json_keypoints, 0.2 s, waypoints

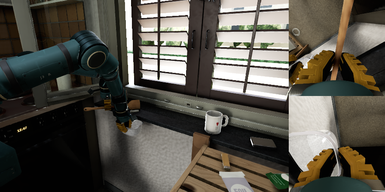R 656 -244 -22, 22 2 -98, -97 12 -21, 1. L 695 -99 56, 4 7 -100, 74 67 8, 9. Camera -41 -759 454, 82 47 -33, 49 -87 -2
{"right": {"points": [630.2, -245.6, 95.1, 666.3, -244.9, -19.8, 646.0, -242.4, -24.3]}, "left": {"points": [689.5, -107.8, 175.4, 705.3, -89.5, 57.0, 683.9, -108.7, 54.7]}}

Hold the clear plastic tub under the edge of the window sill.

{"right": {"points": [630.0, -245.6, 95.4, 665.7, -244.9, -19.6, 646.3, -242.5, -23.9]}, "left": {"points": [686.1, -112.9, 175.4, 703.4, -96.8, 57.2, 684.5, -110.3, 54.9]}}
